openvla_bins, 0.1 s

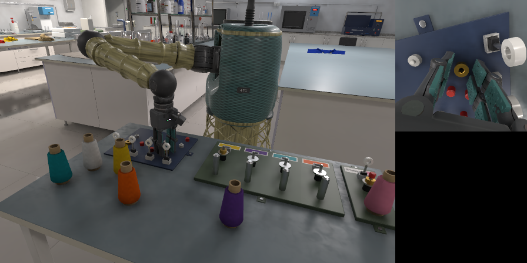R -114 59 865, -3 90 43, -77 25 -59, 34. Camera 455, 3 -90 -43

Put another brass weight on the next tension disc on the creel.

128 128 128 128 128 128 23
